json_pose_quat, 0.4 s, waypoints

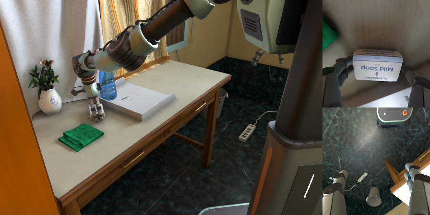R 544 -237 161, 0 0 -100, 0 100 0, 126, tips 0 -75 146, 12 74 147, -12 74 147. L 391 634 20, 1 -10 -99, 98 18 0, 103, tips 0 62 146, 12 -58 146, -12 -58 146. Camera -599 475 588, 86 -12 -50, -13 -99 0
{"right": {"position": [0.544, -0.237, 0.161], "rotation": [0.001, 0.000, -1.000, 0.001], "gripper": 0.126, "thumb": [0.000, -0.075, 0.146], "index": [0.012, 0.074, 0.147], "middle": [-0.012, 0.074, 0.147]}, "left": {"position": [0.391, 0.634, 0.020], "rotation": [0.039, 0.641, 0.766, -0.035], "gripper": 0.103, "thumb": [0.000, 0.062, 0.146], "index": [0.012, -0.058, 0.146], "middle": [-0.012, -0.058, 0.146]}}

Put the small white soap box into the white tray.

{"right": {"rotation": [0.000, 0.000, -1.000, 0.001]}, "left": {"gripper": 0.088, "thumb": [0.000, 0.056, 0.146], "index": [0.012, -0.048, 0.146], "middle": [-0.012, -0.048, 0.146]}}
